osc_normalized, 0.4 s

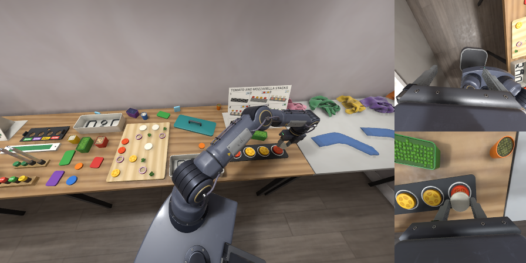R -350 -655 843, 1 1 -100, -93 -36 -1, 49. L 333 270 1249, 0 0 -100, 0 -100 0, 110. Base. Head -70 52. Camera -6 -73 1523, 21 -58 -79, -94 -34 0

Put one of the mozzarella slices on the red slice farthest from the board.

[0.002, 0.000, -0.055, 0.000, 0.000, 0.000, 0.13, 0.002, 0.000, -0.001, 0.000, 0.000, 0.000, -1.00, 0.000, 0.000, 0.000, 0.000, 0.000]
